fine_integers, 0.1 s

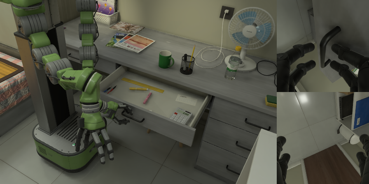R 670 -519 285, 27 -35 -90, 92 -19 35, 126, tips 18 -74 147, 18 74 147, -18 74 147, -18 -74 147. L 538 -73 46, 58 57 -58, 1 71 71, 28, tips 18 22 147, 18 -23 147, -18 -21 147, -18 22 147. Camera 1073 -966 997, -38 71 -60, 87 49 4
66997,-51884,28547,21226,16432,-1,12610,1842,-7382,14668,1842,7365,14673,-1842,7365,14673,-1842,-7364,14674,53819,-7280,4559,3209,23627,9764,2849,1828,2187,14653,1842,-2262,14676,-1842,-2125,14668,-1842,2216,14699

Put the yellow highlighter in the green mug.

66971,-51923,28543,21229,16427,0,12610,1842,-7381,14668,1842,7362,14675,-1842,7362,14675,-1842,-7362,14674,52952,-8096,5650,3126,23682,9543,3168,1823,2413,14657,1842,-2366,14634,-1842,-2384,14644,-1842,2438,14615
